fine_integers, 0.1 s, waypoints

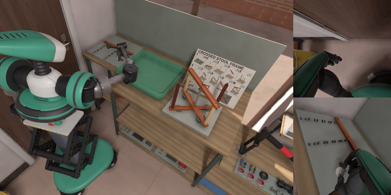R 674 -155 905, -2 9 -100, 94 34 1, 11, tips 17 28 106, 18 64 107, 6 44 66, -9 41 60, -21 41 54. L -5 334 321, 5 -47 -88, 40 -80 45, 96, tips 15 12 123, 21 -106 124, 4 -106 125, -13 -107 122, -28 -104 102. Base. Camera -491 -639 1829, 65 12 -75, 24 -97 6
67439,-15547,90461,-17675,-25156,-941,1083,1706,2809,10616,1765,6393,10731,607,4391,6645,-947,4081,5962,-2108,4077,5364,-482,33378,32090,25926,5613,-684,9600,1507,1200,12309,2110,-10567,12423,397,-10621,12530,-1255,-10690,12154,-2814,-10438,10221,0,0,0

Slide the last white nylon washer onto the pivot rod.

66496,-19557,96287,-17753,-25123,-942,833,1668,2855,10517,1765,5993,10631,604,4390,6689,-959,4098,5954,-2067,4078,5347,-430,33393,32098,25915,5565,-652,9600,1502,1195,12310,2112,-10563,12425,397,-10616,12531,-1257,-10692,12153,-2815,-10435,10223,13,6,1
